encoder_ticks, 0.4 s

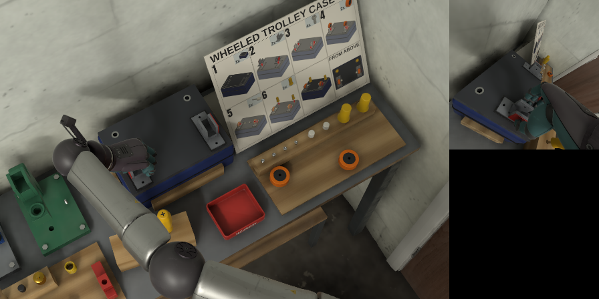R joints -62 79 -50 39 14 86 108, 567 384 909, 1 -1 -100, 36 -93 2, 31, tips 15 23 124, 21 68 125, 5 69 125, -12 63 122, -28 65 109. Torso joints 715. Base. Camera -82 262 2330, 42 -6 -91, -17 -99 -1
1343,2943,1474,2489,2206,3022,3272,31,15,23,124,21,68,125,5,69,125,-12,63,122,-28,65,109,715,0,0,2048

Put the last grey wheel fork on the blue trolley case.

1349,2950,1475,2471,2206,3032,3275,16,15,28,123,21,65,124,5,67,124,-12,63,122,-28,65,109,715,0,0,2048
